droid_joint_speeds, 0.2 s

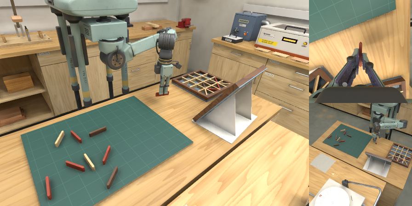R joints -90 101 68 132 -113 -98 63, 528 117 84, -1 0 -100, -95 32 0, 7. Torso joints 617. Base. Camera 1146 -441 548, -65 53 -55, 61 79 4

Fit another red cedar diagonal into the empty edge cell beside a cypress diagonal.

[-0.43, 0.04, 0.16, -0.34, 0.14, 0.03, 1.18, 1.00, 0.000, 0.000, 0.000, 0.00]
